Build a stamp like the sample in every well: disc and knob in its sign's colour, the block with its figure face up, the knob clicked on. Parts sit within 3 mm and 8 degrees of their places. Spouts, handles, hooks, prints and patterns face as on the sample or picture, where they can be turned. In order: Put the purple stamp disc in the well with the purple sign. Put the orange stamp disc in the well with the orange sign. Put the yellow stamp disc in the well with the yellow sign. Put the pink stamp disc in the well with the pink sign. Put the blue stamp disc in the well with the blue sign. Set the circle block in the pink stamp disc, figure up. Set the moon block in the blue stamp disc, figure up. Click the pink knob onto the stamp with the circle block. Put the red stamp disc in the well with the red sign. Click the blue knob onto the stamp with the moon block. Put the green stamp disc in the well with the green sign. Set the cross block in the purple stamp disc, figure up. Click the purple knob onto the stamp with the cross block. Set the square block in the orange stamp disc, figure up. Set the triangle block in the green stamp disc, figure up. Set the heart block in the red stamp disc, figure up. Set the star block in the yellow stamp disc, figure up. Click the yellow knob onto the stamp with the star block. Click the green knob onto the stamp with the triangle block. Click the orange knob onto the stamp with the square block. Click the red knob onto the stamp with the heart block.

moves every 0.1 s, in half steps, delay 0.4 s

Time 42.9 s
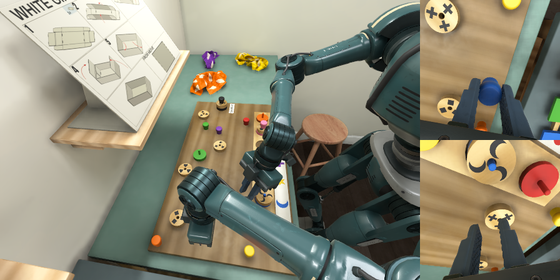C547 R515644329467593482547500412023e560588408 L490635296500600500484500401025e553576255

R432500593502530494500 L583502562e504496494
R432500595502530494500 L583502562
R434500593502530496500 L583502562
R438502585500528496500 L583508562
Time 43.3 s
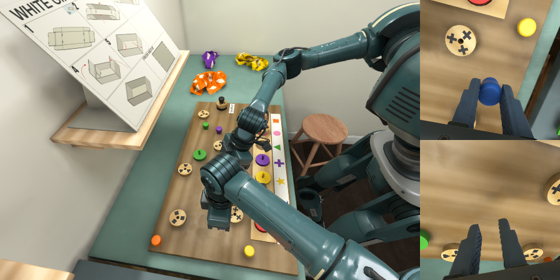C547 R501644349467594491527500404023e560587416 L502635305499600500484499401025e554576252

R445504575500524496500 L579514560
R461508555500518498500 L567522551
R477512532500512498500 L553528541
R490510514 L536530527
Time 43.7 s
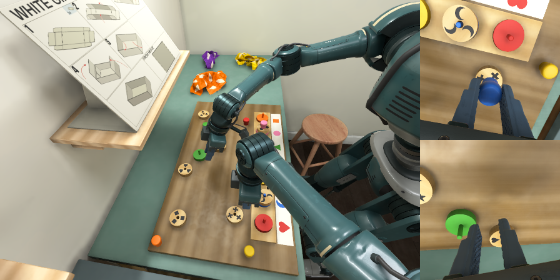C547 R487644369470595499505500400023e560585419 L519636318499600500484499401025e555576252

L516524510
L504514502
hold
hold
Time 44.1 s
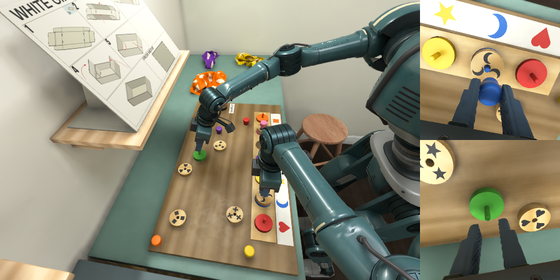C547 R479645380473596502493500400023e559584416 L533641328500600500484499401025e552579256

hold
R500516500 L502506498
R500532500 L504514498
R500538500 L502518498
R500532500 L500516498
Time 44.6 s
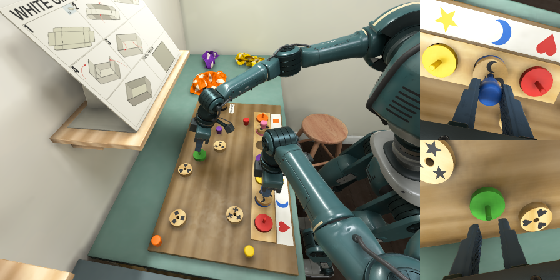C547 R479646380472596502493500400023e559584416 L534643329500600500484500401025e552581257

R500522500 L500516500
R500510500500500500477 L500518500
R500504500 L500524500
L500528500
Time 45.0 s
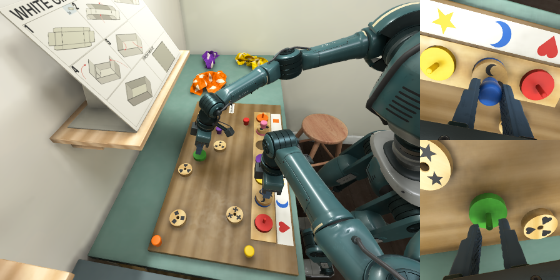C547 R479651380472596502493500400023e560587414 L534645329500600500484500401025e553582256

R500502500 L500532498
L500538498
L502538498
hold
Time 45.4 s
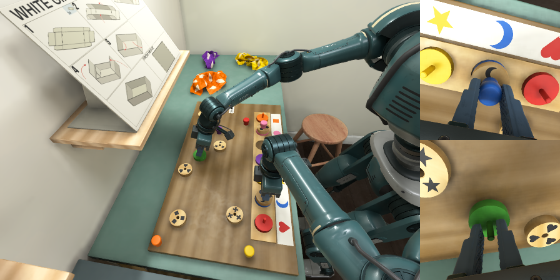C547 R479654380472596502493500400013e560588413 L534649329500600500484500401025e553583257

hold
hold
hold
R494504500
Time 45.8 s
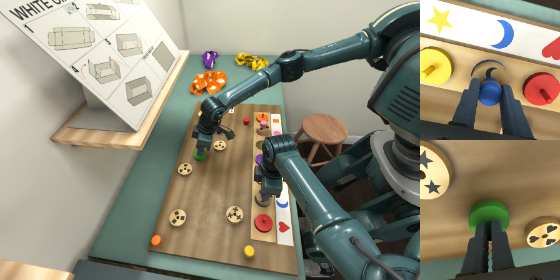C547 R480654380472596502493500400006e560588413 L534649329499600500484500401025e553584257

R494506500
hold
R494506500500500500500
hold
R496502500
R498488500 L502522496
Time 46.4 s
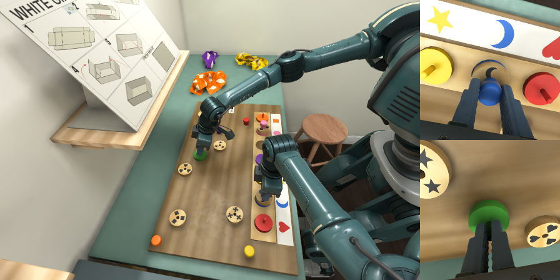C547 R480654380472596502493500400006e560588412 L534649329499600500483500401025e553584257

R502472502 L502508496
R526460504500502500500 L502504496
R554454507e508494582 L502502498500498498513
R580464514500504500500 L502500498
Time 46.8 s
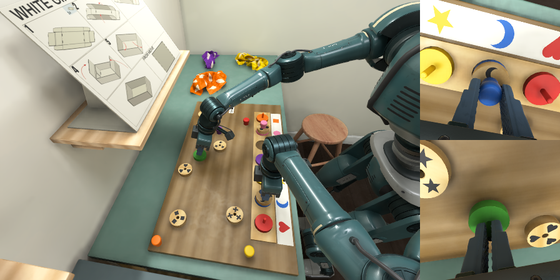C547 R480654380472596502493500400006e560588412 L534649329499600500483500401025e553584257

R594478516 L500496498
R604492516500504498500
R608498516500504498500 L500496500
R608502516500504498500 L500486500500502500500
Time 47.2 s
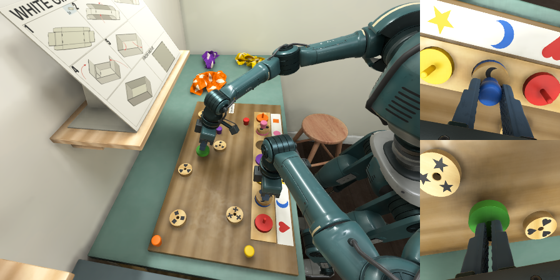C547 R485646381472596503492500400006e560586424 L534649329500600501484501401028e553584257

R606504516500504498500 L496472500500504500500
R604502516500504498500 L474466488500508500500
R606502518500504498500 L443470471498516500526
R596504516500504498500 L419486458500520500500
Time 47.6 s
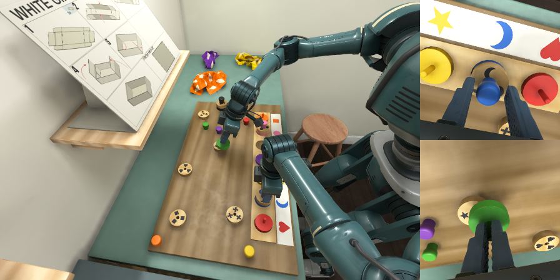C547 R505643384471596503489500401006e566587442 L534648328500600500484500401038e553583256

R582508512500504498500 L411508456500522502500
R562510509e522516520 L419532460500520502500
R540514505500502498500 L439548469500518500500
R518512502 L462550481500516500500
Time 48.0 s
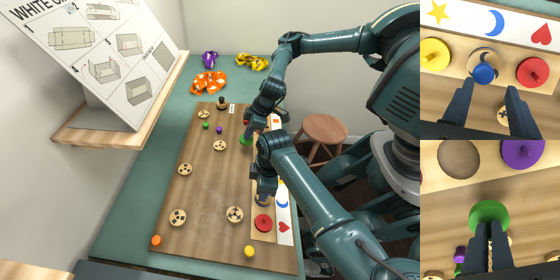C547 R528643387471596504486500401006e573588454 L528642326500600500478500403040e553580255

L482540492498510502500
L494524498498506502500
R500500500 L500510500
hold
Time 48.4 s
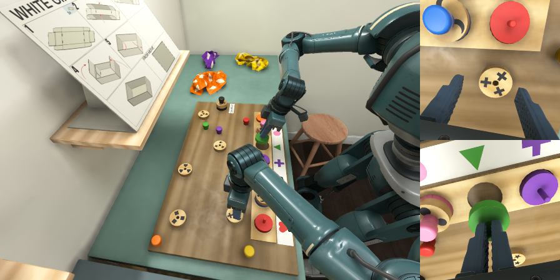C547 R541645389472596505484500401006e578591459 L512647317501600500464501407064e553581256

hold
R500500500
hold
R502500500
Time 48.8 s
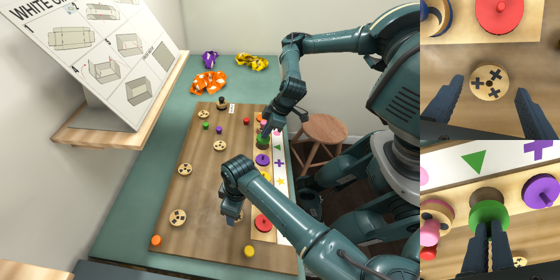C547 R542645389473596505484500401006e578591459 L510653316500600500459500409064e553583257

R504498500
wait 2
R500504502 L500502500
R500516502 L500512500
R502530500 L500522500
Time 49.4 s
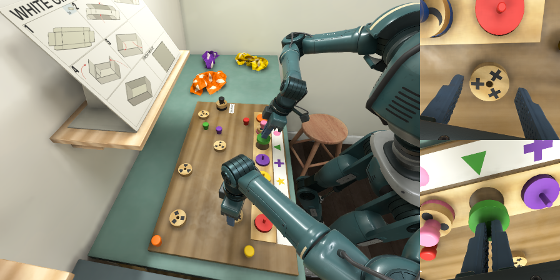C547 R542645389473596505484500401006e578591459 L510653316500600500459500409064e553583257

R502532500 L500526500
R500526500 L500522500
R500520500 L500514500
R500514500 L500508502502500500460
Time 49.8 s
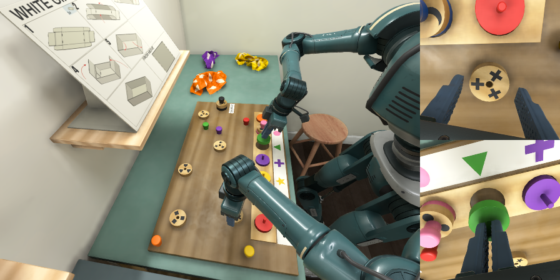C547 R542646390473596505484500401006e579591459 L510653316500600500459500409064e553583257

R500510500 L500504502500500500460
R500508500 L500502500500500500460
L500502500500500500460
L500502500500500500490
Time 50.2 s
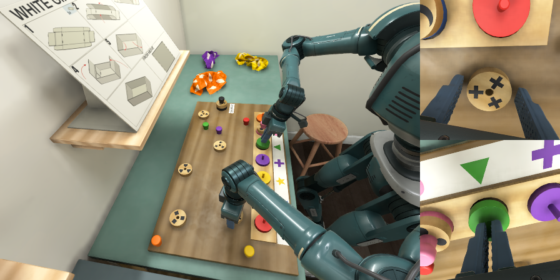C547 R542652390473596505484500401006e579594459 L510658316500600500459500409064e553585258

L500502500500500500490
L500502500500500500490
hold
hold
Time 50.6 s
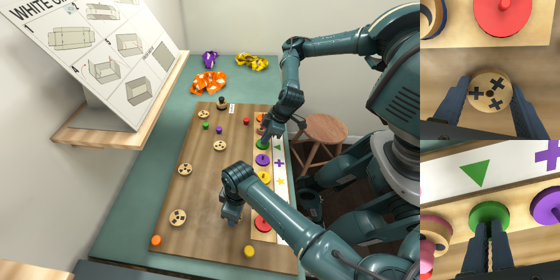C547 R542654390472596505484501401006e580595458 L510658316500600500459500409049e553586258

hold
R500500500500500500514
R500498500 L500498500
L500486500500498500500e498488498
R500494500 L502466504500494500500e498480496
R500484500 L514446522500486500500e496476498
R494470504498500498500 L525436542500478500500
R472462515498500494500 L537444563500474500500
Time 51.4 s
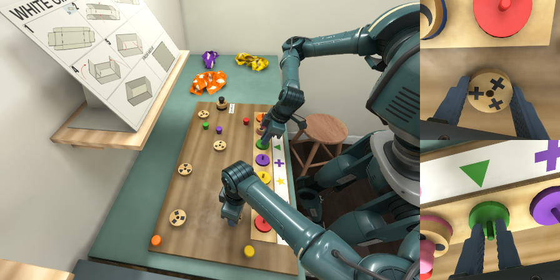C547 R542654390473596505484501401020e580595458 L510658316500600500459500409049e553586258

R445462529498500488520 L547460579500474498500
R427474539498500486500 L552476585500472498500
R419488542498500486500 L550484587500472500500
R415496544498500486500 L552492589502472500500
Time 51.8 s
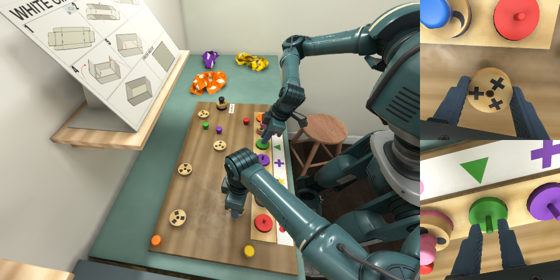C547 R541649390474596504484500401020e579591459 L513647323500600500470500404049e550580259

R413500544498500486500 L552496589502474500500
R413502546498500486500 L552500589500472498500
R415506544498500486500 L552502587500472498500
R423512541498500488500 L547502579500476500500
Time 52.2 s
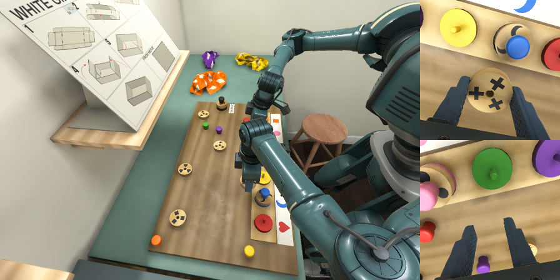C547 R528645397482598503484500401039e577587459 L523642338500600499488499401049e546581268

R437520533500500490500 L539504565502480500500
R460524521500500494500 L527508545502486500500
R480524512500500496500 L516512526502490500500
R494516506 L508508512
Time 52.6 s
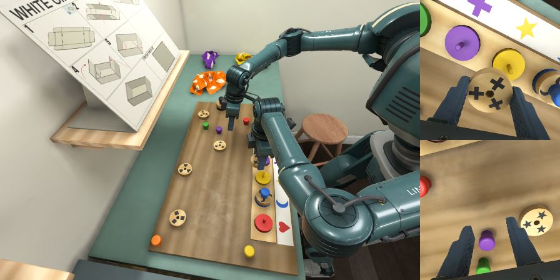C547 R510645407494600501484500401040e572585453 L534642357500600500508499400049e542583283

hold
hold
hold
R500516498 L498512500
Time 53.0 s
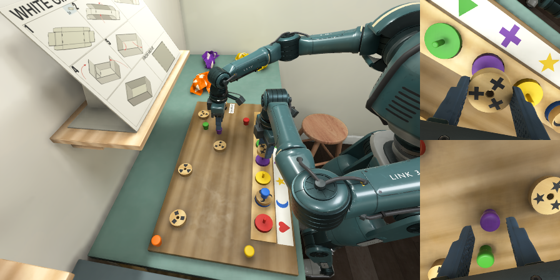C547 R500649412500600500484500401040e568586445 L540643368500600500519500402049e541585293

R500532498 L498524498
R500536498 L500526498
R500528500 L500520500
R500518500 L498516500
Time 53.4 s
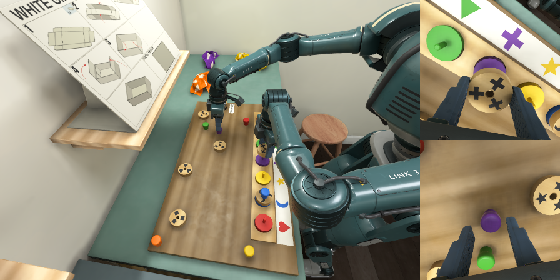C547 R500650412500600500484500401040e568586445 L540644368500600501520501402049e541586293

R500510500500500500460 L498518500
R500506498 L500522500
L502522500
L502518500
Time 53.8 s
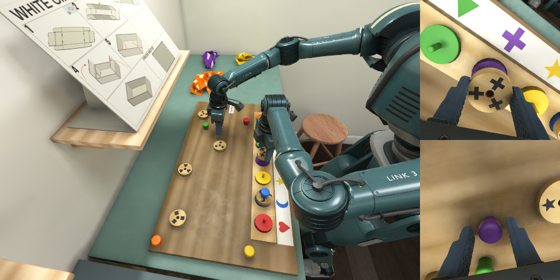C547 R500656412500600500484500401040e568589443 L540648368500600500520500402049e542588293

L500514500
L500508500
hold
hold
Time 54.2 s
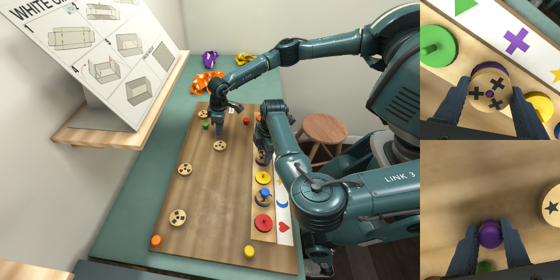C547 R500658411500600500484500401026e568590443 L540653368500600500520500402049e542590293

L500500500500500500511
hold
L500498500
L500494500
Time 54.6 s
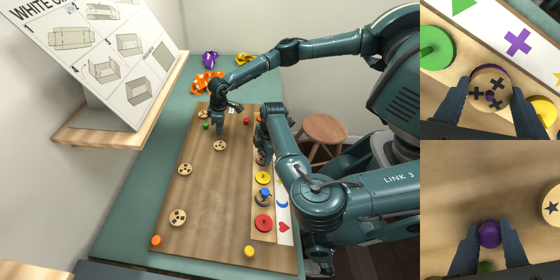C547 R500658411500600500484500401025e568590443 L540654368500600500520500402049e543591293

L496482498498498500500
L488470492498496502503
L462472475498490506500
R500498500 L435482453498484510500
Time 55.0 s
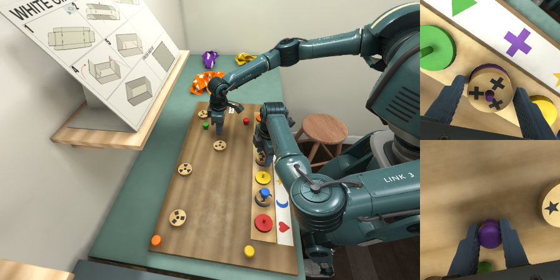C547 R500658412500600500484500401025e568590443 L540654368500600500519500402060e543591293

R500482500 L415492440498482512500
R504460494 L411496438496482514500
R522440474 L411498438496480514500
R545434453 L411500438496480514500
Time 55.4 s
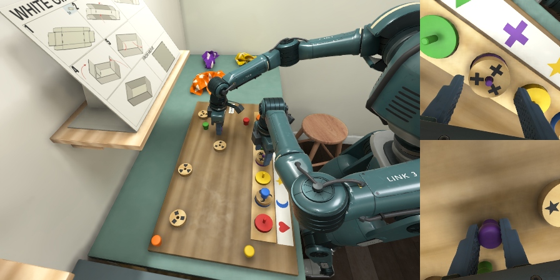C547 R501658412500600500484500401025e568590443 L537650366498600499523500403063e542588291

R563446437 L411500436494480514500
R573464425 L411500436494480512500
R578480417 L411500436494480512500
R580490415 L411500436492480514500
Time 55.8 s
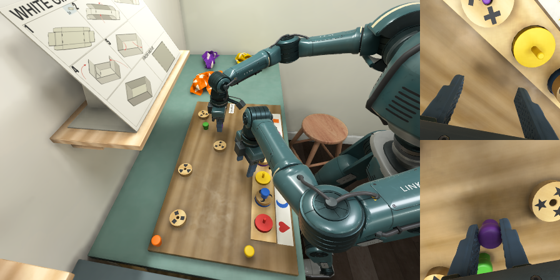C547 R502650409500600500484500401025e568587445 L518648353489599496536500407063e542585283

R580496413e494518482 L411500436492480514500
R578500417 L413500438492480512500
R571502423 L411500438492480512500
R561504433 L413500440492480512500
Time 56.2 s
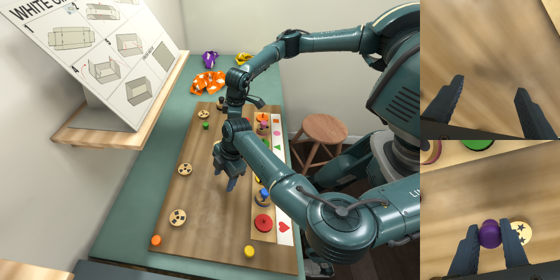C547 R517642394499600500484500401025e569585448 L499648339481598489550500413063e543583279

R543508453 L421502444492482510500
R527512472 L431508453492486508500
R512510488 L453514469494490506500
R504504496498500500500 L474518484496494506500
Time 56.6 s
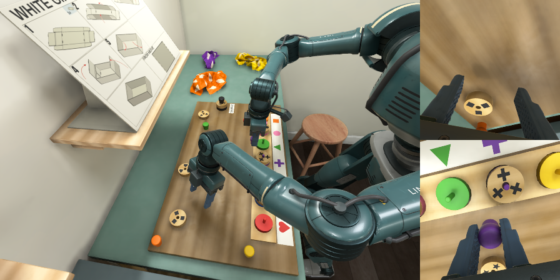C547 R533641377499600501484501401025e567588443 L480649325475595480562500422063e542582281

L490512494
hold
hold
hold
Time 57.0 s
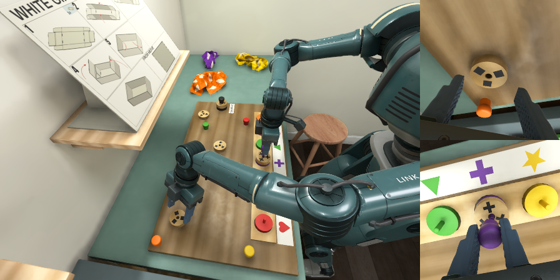C547 R540643370500600501484501401025e566590440 L466650315473592472571499429063e541583289

L500500500500498500500
R500506500 L500506502
R500516498 L500518504
R500522498 L500526502
R500520498 L500526502
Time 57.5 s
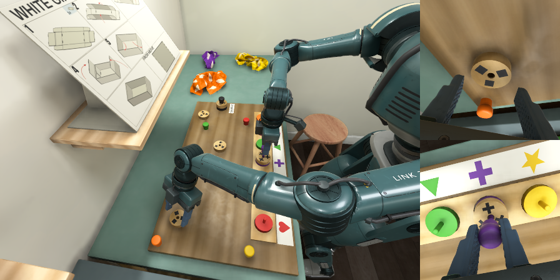C547 R540643370499600500484500401025e566590440 L465651314471591471571500430063e541584290

R500518500 L500520500
R500516500 L500512500
R500520502 L498506500500500500460
R500526500 L500504500500500500460
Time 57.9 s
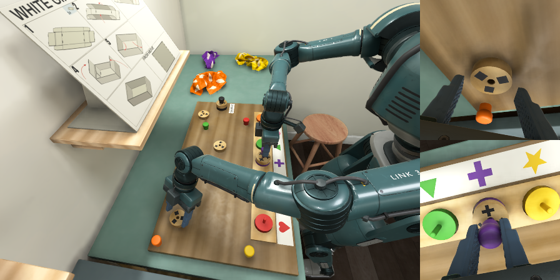C547 R540646370500600500484500401025e567591440 L465655315472591471572500431063e541585291

R500528500 L500502500500500500460
R500536500 L500502500500500500460
R500538502 L498504502500500498490
L496504500500500498490
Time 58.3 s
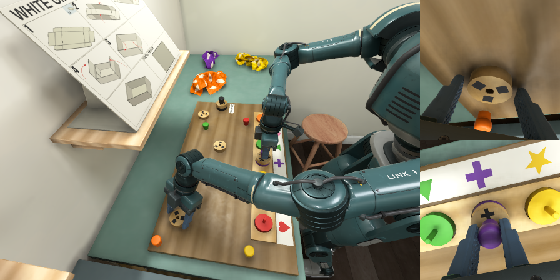C547 R540650370499600500484500401025e567593439 L465658315472591471572500431058e541587293

L496502500500500500490
hold
hold
hold
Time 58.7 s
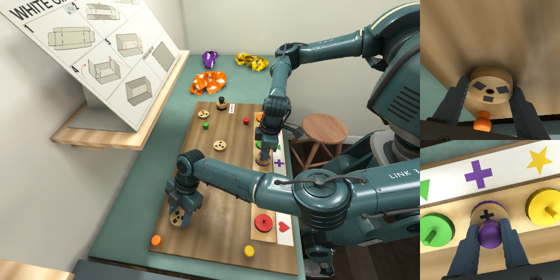C547 R539650369498600500484500401025e567593439 L465658315472591471572500431050e542587293

hold
hold
L496504500
L494506500
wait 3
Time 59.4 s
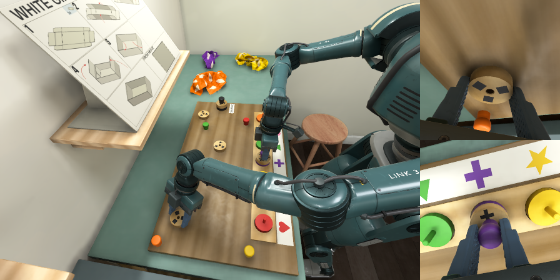C547 R539650369498600500484500401025e567593439 L465657315471591471572500431050e542587293

R502522502
R502510502
R502504502
R502502502500500498513
R502500502
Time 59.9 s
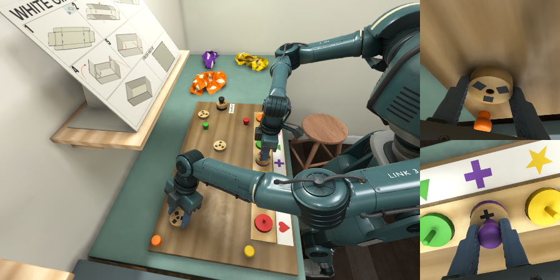C547 R539650369498600500484500401025e567593439 L465658315471591471572500431050e542587293

R500500500 L498502500500502500500
R498498500 L500488500500506500500
R498494500 L502466504500510500500
R500478500 L514442518500520500500
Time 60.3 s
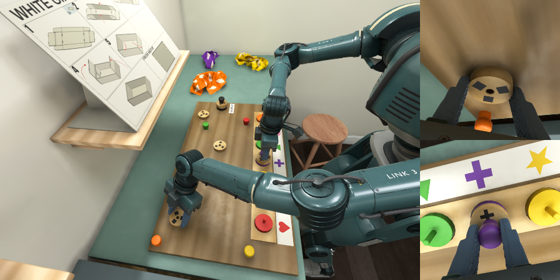C547 R540650369499600500484500401025e567593439 L464658315472591471572500431050e541587293

R498464504 L527432537500532500500
R477462530502502504500 L541440553500538500500
R453470559502502506526 L551454565500538498500
R436484581502502508500 L557470575500538498500
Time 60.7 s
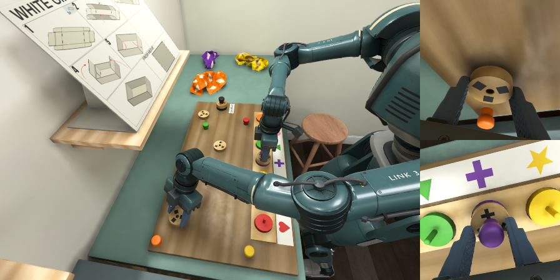C547 R539650370500600500484500401038e567593440 L465654315470591472569500428050e541585290

R430496587502504510500 L559480579500538500500
R428500587502504510500 L559488579500540500500
R428500587502502510500 L559494579500540500500
R428500589502502510500 L561498579500538500500
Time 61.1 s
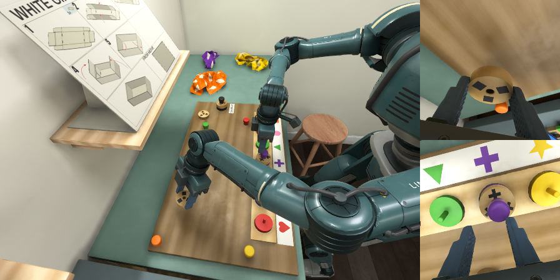C547 R533642378496600501483500401048e568587446 L474641327464591481546500411050e541577281

R428502589502504510500 L561500579500538500500
R430500587502504510500 L559500579500540500500
R430500587504502510500 L559500579500540498500
R428502589504502510500 L561500579500538498500
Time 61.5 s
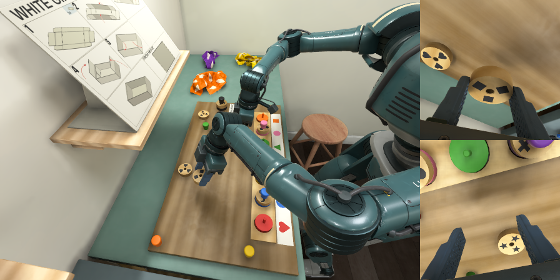C547 R520641394491600502481500402064e571585452 L485639342460591491521500402050e541576281

R428506587502504510500 L561500579500538500500
R428510587502504510500 L561502579500540500500
R432518585504502510500 L559500579500540500500
R439530575504502508500 L561500579500540500500
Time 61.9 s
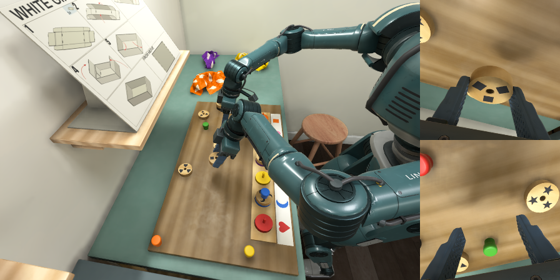C547 R505641413484599503479500402064e574583456 L498639359459591503492500400050e540576286

R449540561502502508500 L560500581502538500500
R469540537502502506500 L561500579502538500500
R486534516502502504500 L561502579500538500500
R496520502 L561500579500540500500
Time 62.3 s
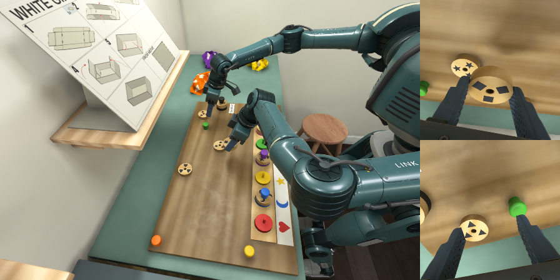C547 R490643432477597505477500403064e573583455 L510639376462591514464499407050e540577295

R498508498500500502500 L559500579500540500500
L559500579500538500500
L561502579500538500500
L561502579500540500500
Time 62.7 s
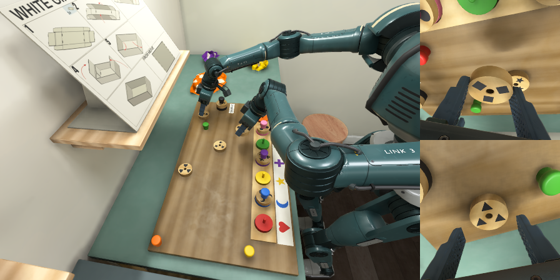C547 R483651441474596507476500403064e570586450 L523639393467591525439500421050e540577305

L559504577500540500500
L553512569502534500500
L545518559502530500500
L529522537500522500500
